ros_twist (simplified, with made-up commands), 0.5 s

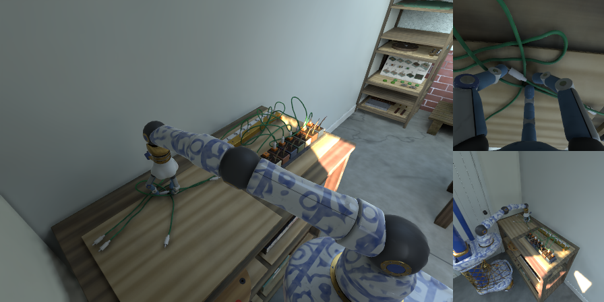R 696 126 871, 0 0 -100, -43 -90 0, 37, tips 0 -48 146, 14 8 147, -13 9 147. Base. Camera 106 406 1537, 56 -55 -63, -72 -69 -3

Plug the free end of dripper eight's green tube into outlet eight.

twist: {linear: {x: 0.000, y: 0.000, z: 0.000}, angular: {x: 0.00, y: 0.00, z: 0.00}}
gripper: {position: 0.034}
thumb: {thumb_x: 0.000, thumb_y: 0.007, thumb_z: 0.005}
index: {index_x: 0.000, index_y: 0.000, index_z: 0.000}
middle: {middle_x: 0.000, middle_y: 0.000, middle_z: 0.000}
cmd_vel: {linear: {x: 0.000, y: 0.000}, angular: {z: 0.000}}
